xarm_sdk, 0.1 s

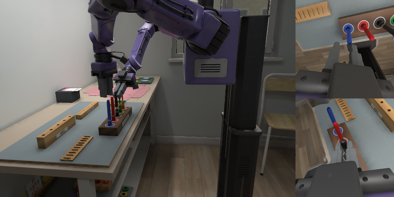R 425 -7 943, 22 79 -58, 96 -27 0, 11. L 430 125 984, 0 0 -100, -39 -92 0, 24. Base. Camera 158 915 1183, 13 -96 -26, -99 -13 -3
right.set_servo_cartesian([424.8, -7.3, 942.9, 180.0, -54.7, 74.5])
right.set_gripper_position(102)
left.set_servo_cartesian([429.6, 125.2, 984.4, -179.9, 0.1, -22.9])
left.set_gripper_position(221)
base.move(0.0, 0.0, 0.0)

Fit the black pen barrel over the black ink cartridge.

right.set_servo_cartesian([423.7, -7.4, 941.3, 180.0, -54.7, 74.4])
right.set_gripper_position(0)
left.set_servo_cartesian([429.6, 125.1, 984.2, -179.9, 0.1, -22.9])
